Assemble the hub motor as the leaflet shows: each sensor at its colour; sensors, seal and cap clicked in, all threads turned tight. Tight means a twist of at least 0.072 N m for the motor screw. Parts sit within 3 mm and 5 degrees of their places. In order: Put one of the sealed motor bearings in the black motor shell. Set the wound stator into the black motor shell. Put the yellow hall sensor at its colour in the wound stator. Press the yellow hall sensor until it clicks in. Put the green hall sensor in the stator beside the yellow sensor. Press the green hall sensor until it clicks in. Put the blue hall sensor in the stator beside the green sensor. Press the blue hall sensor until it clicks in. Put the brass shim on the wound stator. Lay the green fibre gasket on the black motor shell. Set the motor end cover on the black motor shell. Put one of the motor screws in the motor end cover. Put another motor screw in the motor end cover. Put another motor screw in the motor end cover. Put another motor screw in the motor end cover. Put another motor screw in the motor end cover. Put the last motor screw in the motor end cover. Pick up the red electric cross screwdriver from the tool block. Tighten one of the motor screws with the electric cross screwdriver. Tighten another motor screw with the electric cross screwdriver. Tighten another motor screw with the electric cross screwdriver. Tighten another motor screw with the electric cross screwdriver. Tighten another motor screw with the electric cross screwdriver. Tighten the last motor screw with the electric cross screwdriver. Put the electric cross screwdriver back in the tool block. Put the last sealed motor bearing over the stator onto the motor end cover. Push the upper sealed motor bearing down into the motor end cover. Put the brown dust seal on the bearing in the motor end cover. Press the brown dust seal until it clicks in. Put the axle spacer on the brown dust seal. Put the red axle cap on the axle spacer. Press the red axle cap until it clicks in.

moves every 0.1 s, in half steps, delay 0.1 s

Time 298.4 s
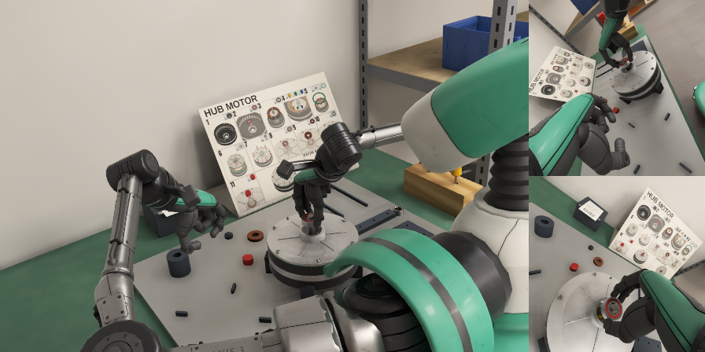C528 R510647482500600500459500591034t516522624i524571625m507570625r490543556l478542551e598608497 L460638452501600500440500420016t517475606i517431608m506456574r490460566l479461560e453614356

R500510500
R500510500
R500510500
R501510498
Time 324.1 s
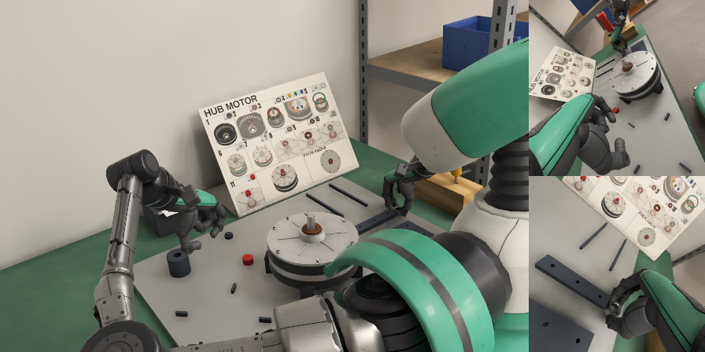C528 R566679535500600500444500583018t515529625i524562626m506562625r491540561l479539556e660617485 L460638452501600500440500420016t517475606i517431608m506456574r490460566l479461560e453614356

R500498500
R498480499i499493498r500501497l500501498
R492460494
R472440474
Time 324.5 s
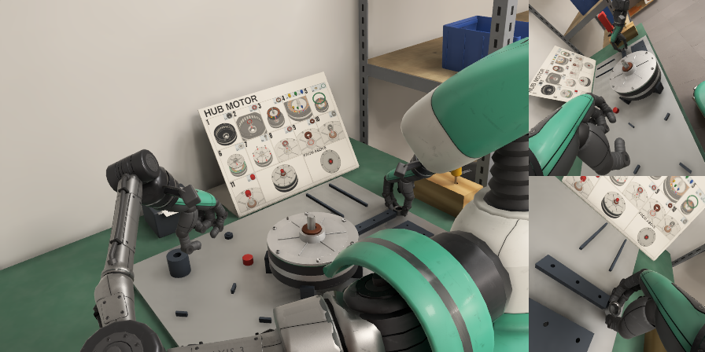C528 R566675534500600500444500583018t515529625i524562626m506562625r490541558l479541553e660616485 L460638452501600500440500420016t517475606i517431608m506456574r490460566l479461560e453614356

R452432455r500501498l500501498
R434430438
R425432431
R419438426r499502499
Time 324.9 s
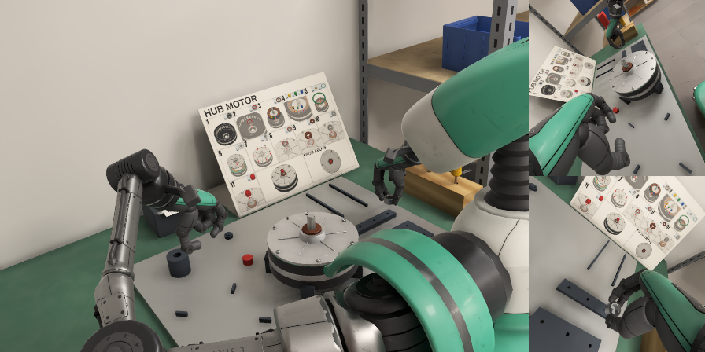C528 R555662524500600500444500583018t515529625i524562626m506562625r490542556l478542551e652616490 L460638452501600500440500420016t517475606i517431608m506456574r490460566l479461560e453614356

R417442424e423492537
R416446423e414488535
R417448421e403488529
R415450420e396488523
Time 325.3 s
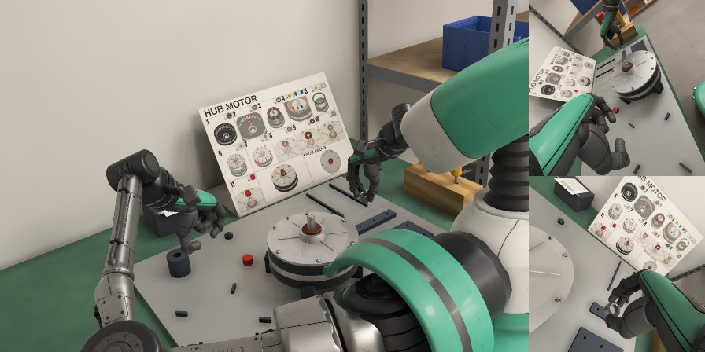C528 R537650508500600500444500583018t515529625i524561626m506562625r490543556l478542551e633614497 L460638452501600500440500420016t517475606i517431608m506456574r490460566l479461560e453614356

R415454420e391484516
R417460424499500502500e391482506
R423466429e399482497
R436474440e415484493
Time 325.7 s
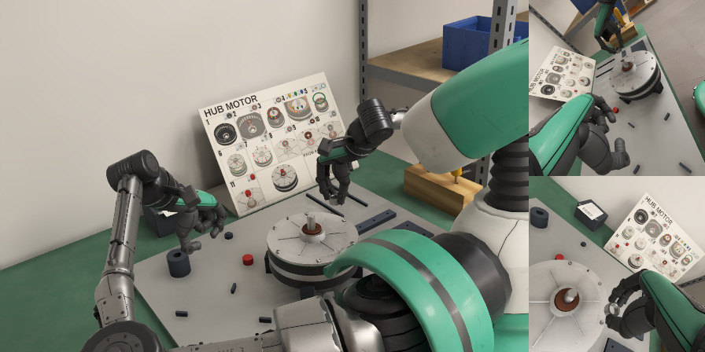C528 R519641491500600500444500583018t515529625i524561626m506562625r490543556l478542551e610611499 L460638452501600500440500420016t517475606i517431608m506456574r490460566l479461560e453614356

R451488452
R469504472
R486514489
R498512496
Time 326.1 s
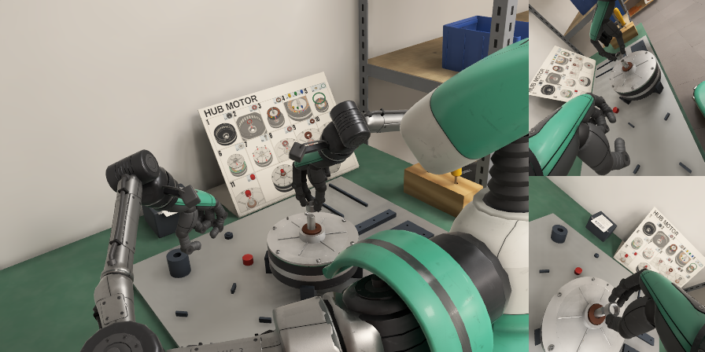C528 R510640483500600500444500583018t515529625i524561626m506562625r490543556l478542551e601610498 L460638452501600500440500420016t517475606i517431608m506456574r490460566l479461560e453614356

R501504498
hold
hold
R500502500
R500504500
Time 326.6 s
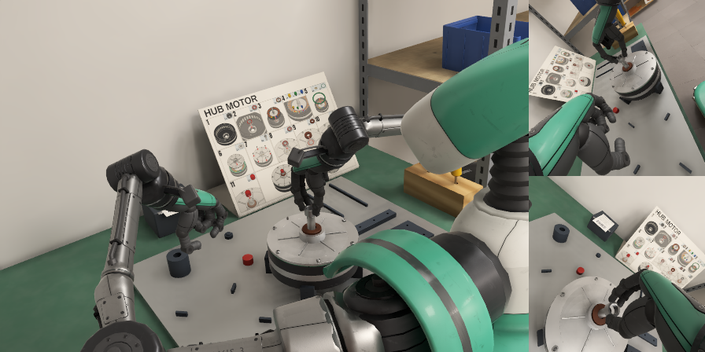C528 R510641482500600500444500583018t515529625i524561626m506562625r490543556l478542551e601611498 L460638452501600500440500420016t517475606i517431608m506456574r490460566l479461560e453614356

R500506500
R500508500
R500510500
R501510498
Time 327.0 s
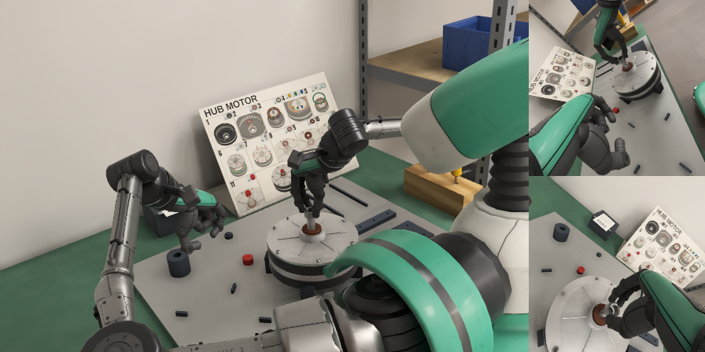C528 R510642482500600500444500583018t515529625i524561626m506562625r490543556l478542551e601611498 L460638452501600500440500420016t517475606i517431608m506456574r490460566l479461560e453614356

R501510498
R500510500
R500510500
R502510501
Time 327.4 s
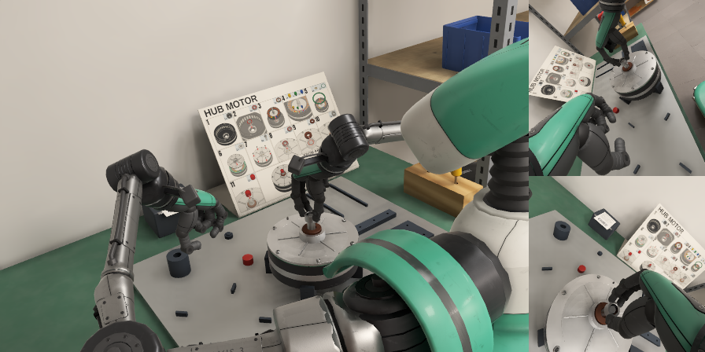C528 R510645482500600500444500583018t515529625i524561626m506562625r490543556l478542551e601613498 L460638452501600500440500420016t517475606i517431608m506456574r490460566l479461560e453614356

R502508501
R500508500
R500510500
R500510500
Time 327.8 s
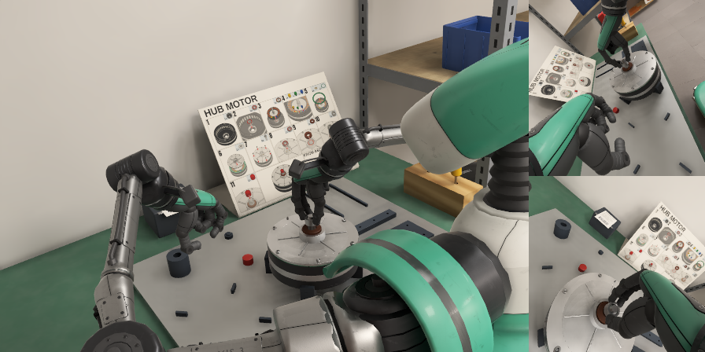C528 R510647482500600500444500583018t515529625i524561626m506562625r490543556l478542551e601614498 L460638452501600500440500420016t517475606i517431608m506456574r490460566l479461560e453614356

R500510500
R500510500
R502510501
R502510501
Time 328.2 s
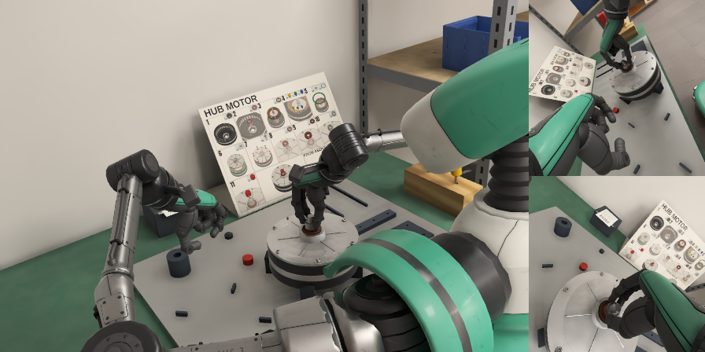C528 R510649482500600500444500583018t515529625i524561626m506562625r490543556l478542551e602615498 L460638452501600500440500420016t517475606i517431608m506456574r490460566l479461560e453614356

R500498500
R500498500
hold
hold
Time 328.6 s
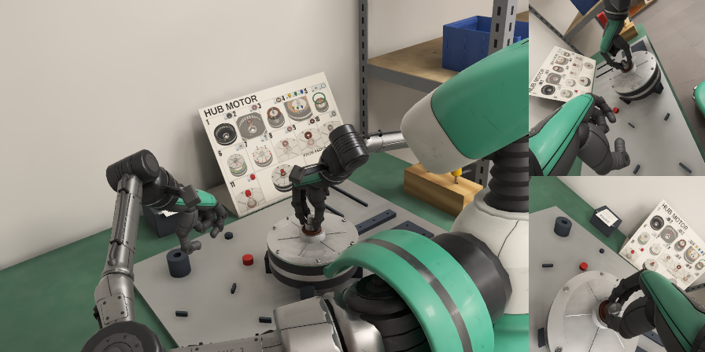C528 R510649482500600500444500583018t515529625i524561626m506562625r490543556l478542551e602615498 L460638452501600500440500420016t517475606i517431608m506456574r490460566l479461560e453614356

hold
hold
R500494500
R500488500
hold
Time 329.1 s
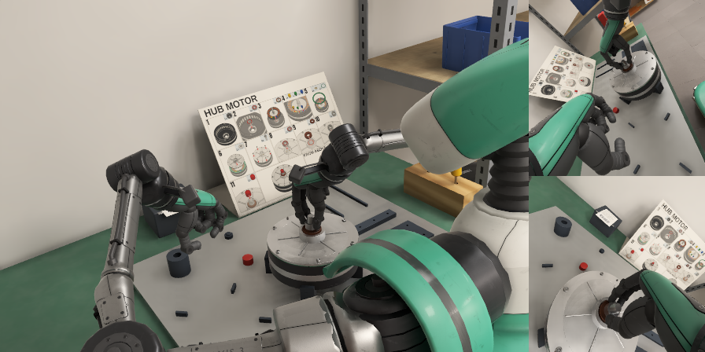C528 R510648482500600500444500583018t515529625i524561626m506562625r490543556l478542551e601614498 L460638452501600500440500420016t517475606i517431608m506456574r490460566l479461560e453614356

hold
hold
hold
R503504500
R503508500
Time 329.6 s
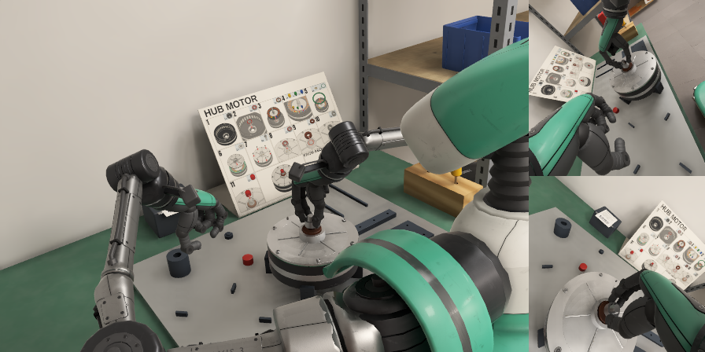C528 R510648482500600500444500583018t515529625i524561626m506562625r490543556l478542551e602614498 L460638452501600500440500420016t517475606i517431608m506456574r490460566l479461560e453614356

R500508500
R500508500
R500508500
R500498500
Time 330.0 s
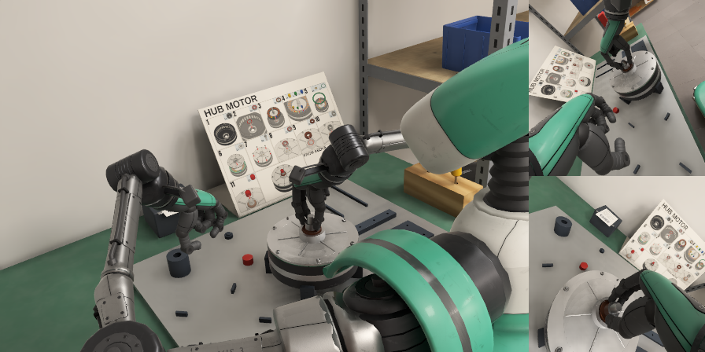C528 R510649482499600500444500583018t515529625i524561626m506562625r490543556l478542551e602615498 L460638452501600500440500420016t517475606i517431608m506456574r490460566l479461560e453614356

R500498500
hold
hold
Ri498492497m500494497
hold
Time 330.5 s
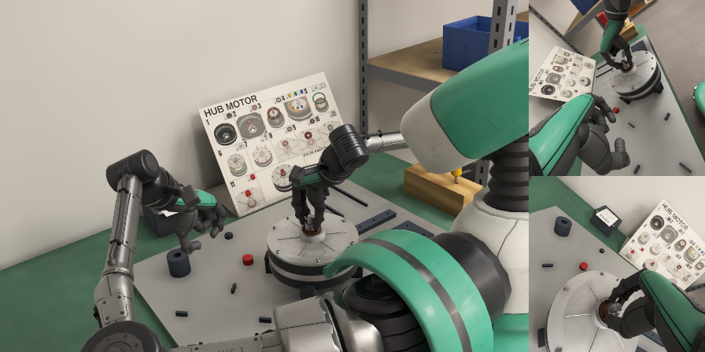C528 R510649482500600500444500583018t515529625i524561626m506562625r490543556l478542551e602615498 L460638452501600500440500420016t517475606i517431608m506456574r490460566l479461560e453614356

hold
Lt500501503i500498504m500500503
Lt501509511i500488513m499497518
Lt502523517i502474517m499481539
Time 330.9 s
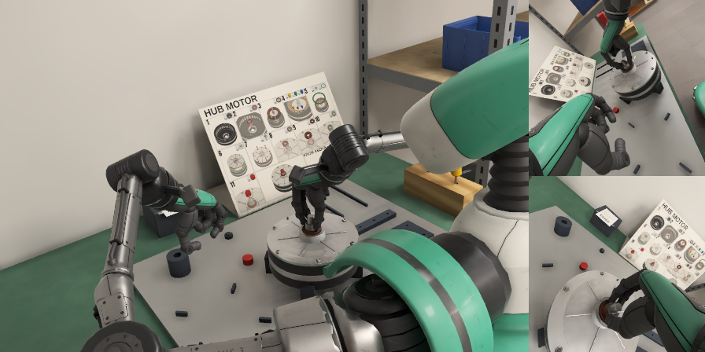C528 R510649482500600500444500583018t515528625i524561625m506562625r490543556l478542551e602615497 L460638452501600500440500420020t517477611i517427614m506457580r490460566l479461560e453614356

Lt498531513i505470511m500449545
Lt500527506i504479503m501447532
Lt498515500i505490499m501459511
Lt498506498i503496499m501480500
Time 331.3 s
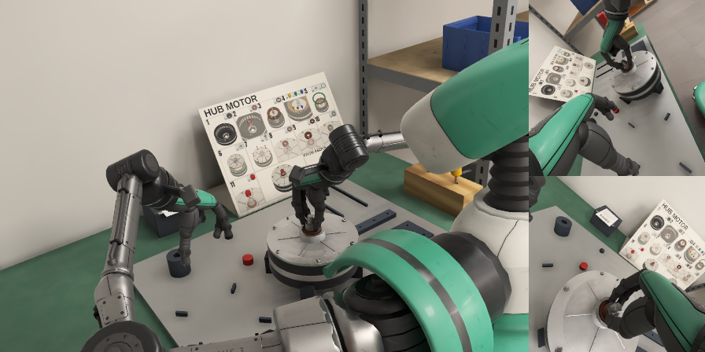C528 R510649482500600500444500583018t515528625i524561625m506562625r490543556l478542551e602615497 L460638452501600500440500420096t517511624i522396625m506400626r490460566l479461560e453614356

Lt498502499
Lm500496500
hold
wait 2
Rt500509498i499495499m500497499 L504502517t500491502i500508502m500504500
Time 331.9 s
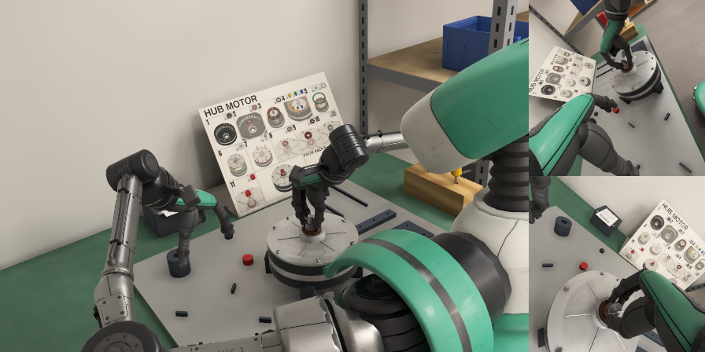C528 R510649482500600500444500583018t515528625i524561625m506562625r490543556l478542551e602615497 L460638452501600500440500420096t515512623i524394624m506393626r490460566l479461560e453614356

R503498500t500502500i500499500m500499500 L511504537t500485502i500514502m500510500
R502498501t500499500i500501500m500501500 L519514559t500484501i500515501m500511500
R502494501t500498500i500501500m500501500 L525524577t500488500i500510500m500511500
R500478500t500498500i500502500m500502500 L527536590502498501500t500490500i500509500m500512500
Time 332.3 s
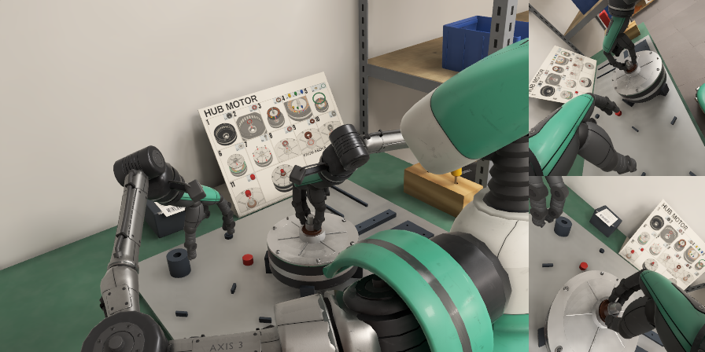C528 R510649482500600500444500583021t515526625i524563626m506563625r490543556l478542551e602615498 L463641464501600500439500420072t515495625i523411626m506405626r490460566l479461560e453616367

R502460501t500498500i500502500m500503500 L529544594t500488500i500510500m500512500
R511450506500496500500t500495500i500507500m500507500r500499502l500499501 L528552592502498501500t500487500i500510500m500512500
R523448516500492500500i500507500r501496503l501497503 L526560588502498501500i500510500m500512500e520518576
R546456538498484499500t500497499m500505500r500499505l501498505 L525566580502498501500t500498500i500505500m500510500e522516565
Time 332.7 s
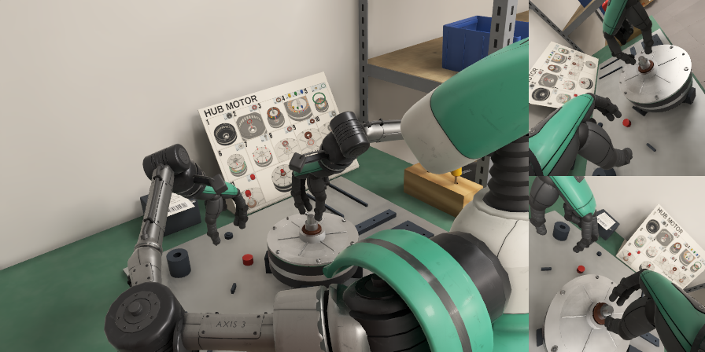C528 R511641483500600500442500582029t515523625i524567626m506568625r490542557l478541551e604611498 L468650481501600499440500420048t515483625i523421626m506419626r490460566l479461560e456620384

R568468556498474499500t500500499r500499504 L521568569502498501500t500498500i500505500m500506500
R583480566500464500500r500500506l500500502 L516564550502498501500i500503499m500501499l500500499
R591488569500458500500r500499505l500500502 L510556532t500493499i500506499m500502499r500500497l500500498
R591494572500456500500e629504479 L504542517t500499500i500501500m500501500r499500500l500499500
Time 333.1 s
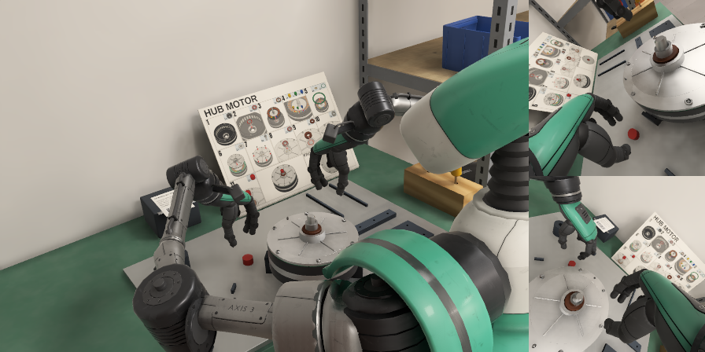C528 R529634498500600500424500565034t515522624i524571626m506571625r490540564l478539556e628612499 L473665495500600500441500419036t515479624i523428625m506426625r490460566l479461559e461624394

R589500571500458500500r500500502l500500502e618500470 L502530504i500499500r500500501l500500501
R586502568500462500500 L500516500l500500501
R580502566500466500500l501500502
R570502557501476498500
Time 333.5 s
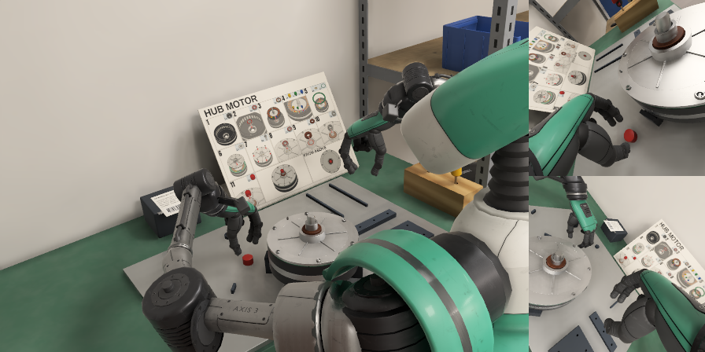C528 R545634511500600500410500543034t515522624i524571626m506571625r490540566l478539558e650612492 L473670495500600500441500419036t515479625i523428625m506427625r490460566l479461560e461626394

R556502546501486498500
R540500533
R526500522
R512500510
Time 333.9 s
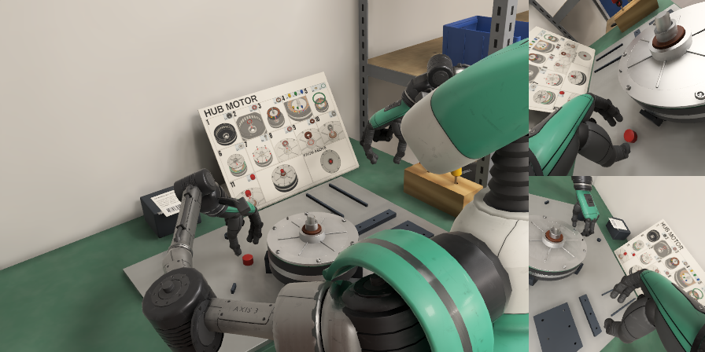C528 R556635520500600500406500535034t515522624i524571626m506571625r490540566l479539559e656612488 L473670495500600500441500419037t515479625i523427625m506427625r490460566l479461560e461626394

hold
hold
L500512500
L501526498
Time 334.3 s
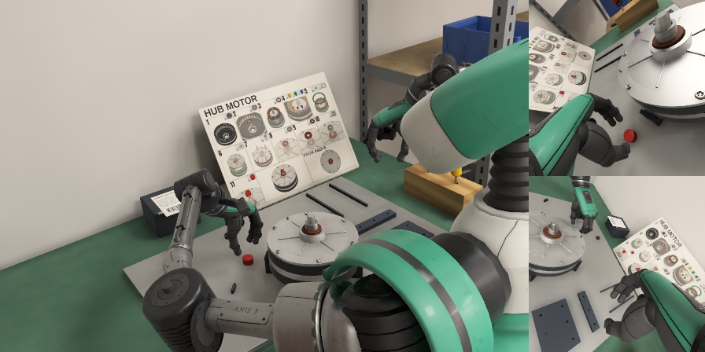C528 R557635521500600500406500535034t515522624i524571626m506571625r490540566l479539559e656612488 L473670495500600500441500419037t515479625i523427625m506427625r490460566l479461560e461626394

L503534500
L502534501
L500530500
L501522498
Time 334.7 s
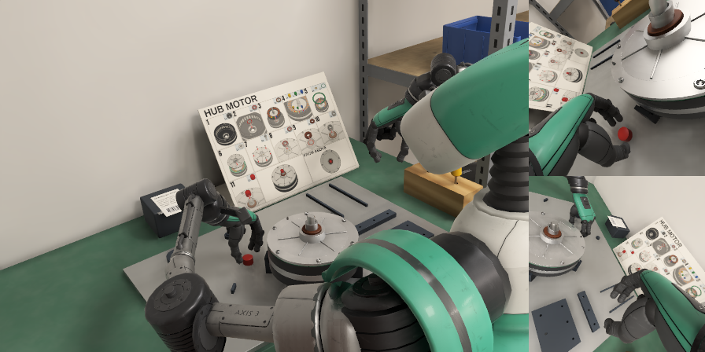C528 R557635521500600500406500535034t515522624i524571626m506571625r490540566l479539559e656612488 L473677495500600500441500419037t515479625i523427625m506427625r490460566l479461560e462630394

L500510500
hold
hold
Lt500496500i500502500m500503500
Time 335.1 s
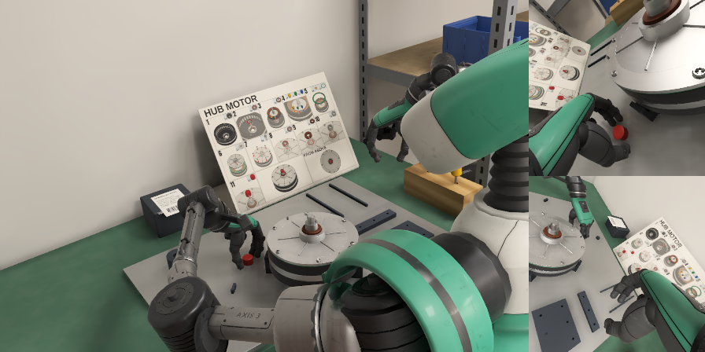C528 R557635521500600500406500535034t515522624i524571626m506571625r490540566l479539559e656612488 L473679495500600500441500419037t515479625i523427625m506427625r490460566l479461560e463630394

Lt500494500i500504500m500505500
Li500504500m500505500
Lt500494500i500504500m500505500
Lt499495500i500504500m500505500
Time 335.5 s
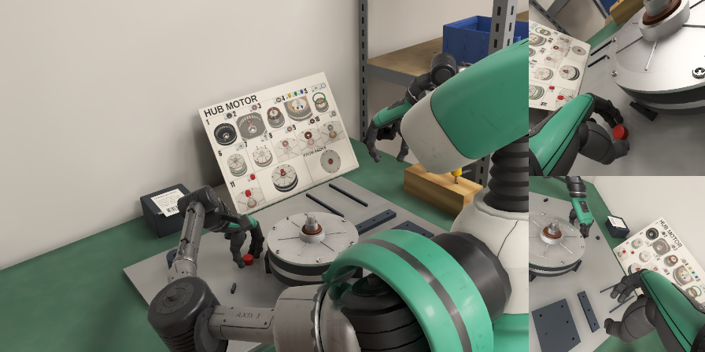C528 R557635521500600500406500535034t515522624i524571626m506571625r490540566l479539559e656612488 L473679495500600500441500419025t516473625i523432625m506434625r490460566l479461560e463630394

Lt499495500i500504500m500505500
Lt500495500i500504500m500505500
Lt500494500i500504500m500505500
Lt500499499i500505500m500500499
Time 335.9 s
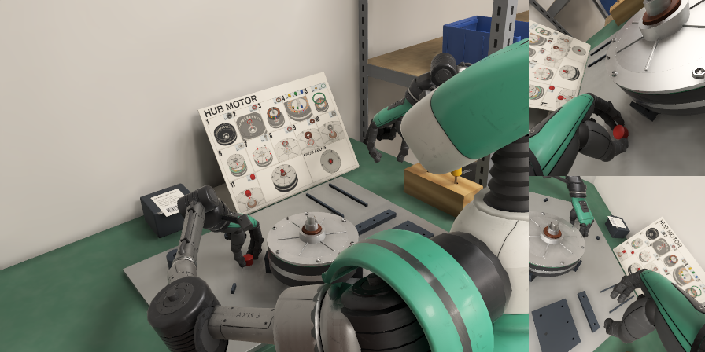C528 R557635521500600500406500535034t515522624i524571626m506571625r490540566l479539559e656612488 L473679495500600500441500419018t515470625i524437625m506437626r490460566l479461560e462630394

Lt500496499i500501500m500502499
Lt500491497i500501499m500504498r500500499l500500499
Lt501487497i499503499m500506498r500500497l501500497
Lt501487497i499504499m500506498
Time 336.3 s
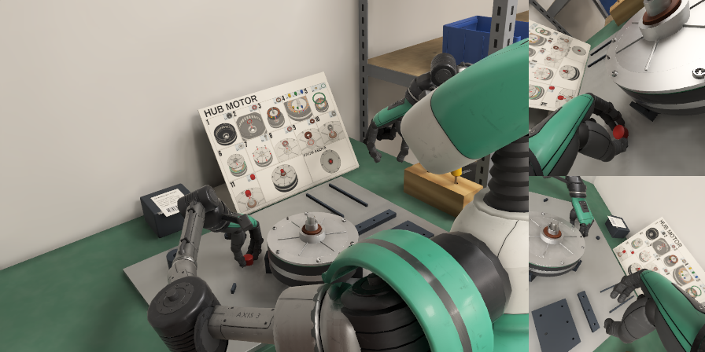C528 R557635521500600500406500535034t515522624i524571626m506571625r490540566l479539559e656612488 L473679495500600500441500419017t515469625i524437625m506437625r490460564l479461558e462630394

Li499505499r500500497l501499497
Lm500507498r500500497l501500497
hold
Lr500500497l500500498
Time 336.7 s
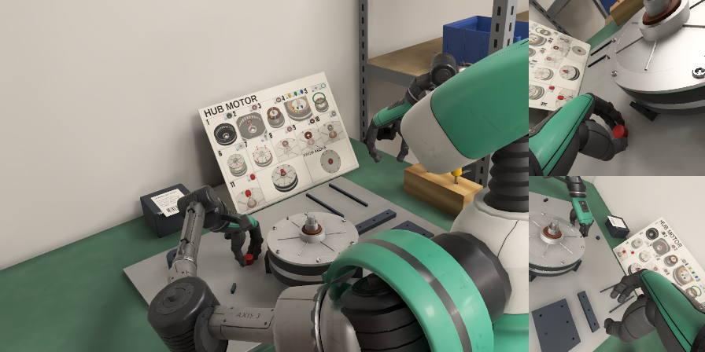C528 R557635521500600500406500535034t515522624i524571626m506571625r490540566l479539559e656612488 L473679495500600500441500419016t515469625i524437626m506438626r491460561l480461555e462630394

L501498498
L501480498r499500497l500500498
L500454500
L504422498r500499498l500499498e490464500
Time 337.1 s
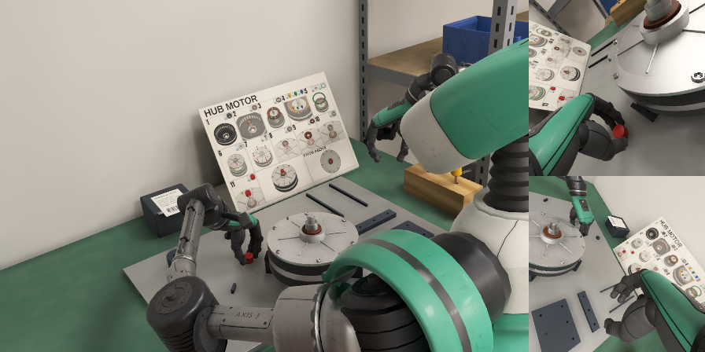C528 R557635521501600500406500535034t515522624i524571626m506571625r490540566l479539559e656612488 L473673495500600500441500419016t515469625i524437626m506438626r490460558l479461553e462629394

L512400495e488454498
L533392488e488456495
R501500498 L558396480r499499499l500499499e489462494
L580406472e491466492
